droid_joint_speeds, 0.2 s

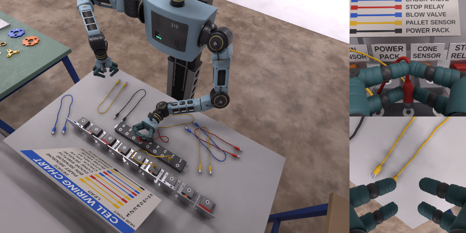R joints 99 84 -120 138 -106 75 -84, 315 -281 124, 0 0 -100, 76 -65 0, 25, tips 19 -21 109, 19 21 109, -19 21 109, -19 -21 109. L joints 15 28 -65 92 -73 -58 -163, 534 100 90, 100 -2 0, -2 -100 -2, 0, tips 19 6 108, 19 -5 107, -19 -11 108, -19 13 108. Torso joints 769. Base. Camera 807 419 930, -49 -24 -84, -52 85 6

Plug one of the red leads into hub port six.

[0.00, 0.00, 0.00, 0.00, 0.00, 0.00, 0.00, 0.77, 0.000, 0.000, 0.000, 0.000, 0.000, 0.000, 0.000, 0.000, 0.000, 0.000, 0.000, 0.000, 0.01, -0.02, -0.02, -0.10, -0.06, 0.01, 0.08, 1.00, 0.000, 0.000, 0.000, 0.000, 0.000, 0.000, 0.000, 0.000, 0.000, 0.000, 0.000, 0.000, 0.000, 0.000, 0.000, 0.00]
